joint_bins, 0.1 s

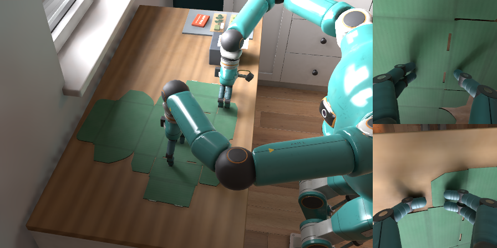R joints 98 73 -74 118 89 -72 -18, 456 -163 2, 1 16 -99, 6 99 16, 30, tips 0 -23 128, 12 23 130, -12 23 130. L joints 106 47 -73 83 86 -85 -35, 586 96 19, 5 -2 -100, 6 100 -2, 75, tips 0 47 145, 12 -46 147, -12 -45 146. Torso joints 367. Base. Camera 402 896 951, 13 -70 -71, -99 -17 -1

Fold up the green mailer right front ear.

129 126 128 127 128 127 129 63 128 128 128 128 128 128 128 128 128 128 127 128 127 128 128 128 155 128 128 128 128 128 128 128 128 128 128 128 128 128
